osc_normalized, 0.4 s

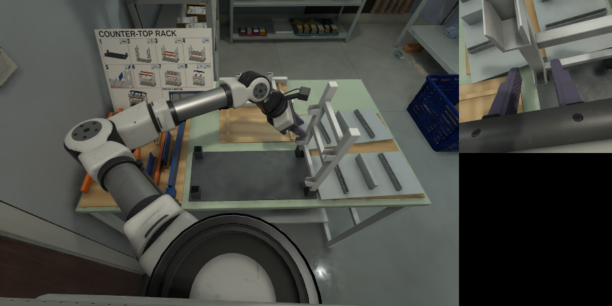R 679 -200 952, 4 -71 -70, -100 -5 -1, 37. Base. Head 2 56. Camera 241 2 1454, 56 2 -83, 3 -100 0

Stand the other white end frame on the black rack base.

[0.278, 0.316, 0.175, 0.076, 0.000, -0.004, 0.24, 0.000, 0.000, 0.000, 0.000, 0.000]
